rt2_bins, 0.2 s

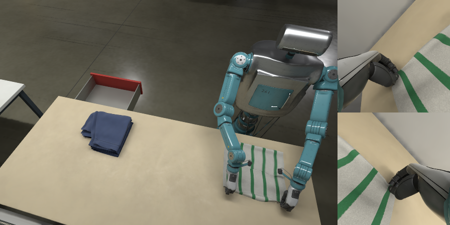R 664 -159 833, 0 0 -100, 100 0 0, 0, tips 17 45 120, 22 57 124, 4 56 122. L 668 132 833, 1 0 -100, -100 0 -1, 0, tips 17 -46 119, 21 -58 123, 4 -56 122. Base. Camera 1052 -418 1951, -59 -15 -80, -25 97 1

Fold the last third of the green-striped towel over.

0 127 128 128 128 128 128 255 128 129 127 128 127 127 128 127 128 127 128 128 128 128 128 255 128 127 128 128 130 128 128 129 128 128 128 128
